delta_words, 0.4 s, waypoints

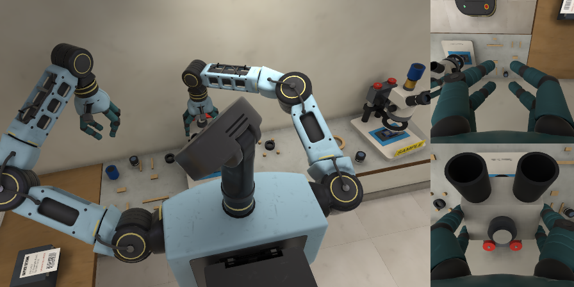R -103 761 794, -1 100 0, -98 -1 -19, 98, tips 18 -57 132, 19 57 132, -19 57 132, -19 -57 132. L -351 582 615, 0 100 0, -98 0 -19, 20, tips 18 18 131, 19 -18 131, -19 -18 131, -19 18 131. Base. Camera 1875, -6 73 68, 100 8 0

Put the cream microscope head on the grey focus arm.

R down 7 near 1 tipaway 0 close 15t500538500i500439491m500439491r500557494 L near 1 open 1t500500500i500500500m500500500r500500500 B500500500
